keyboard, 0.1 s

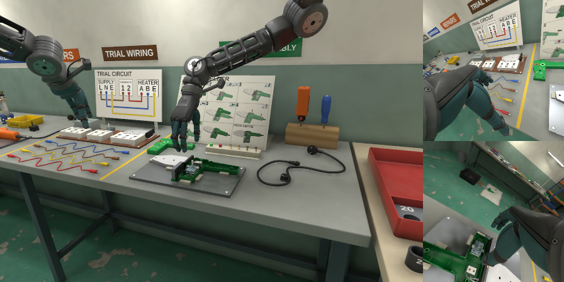R -78 277 711, 1 100 -1, -45 0 -89, 71, tips 16 5 125, 24 90 126, 6 93 125, -10 40 66. L -392 204 750, 14 99 7, 37 1 -93, 96, tips 15 12 123, 21 -106 124, 4 -106 125, -13 -107 122. Base. Camera 399, -2 36 93, 100 4 0

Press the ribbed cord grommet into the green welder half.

R> d24 r1 w4 k1 e2 x22 thumb 0 6 0 index 0 -2 0 middle 0 -3 0
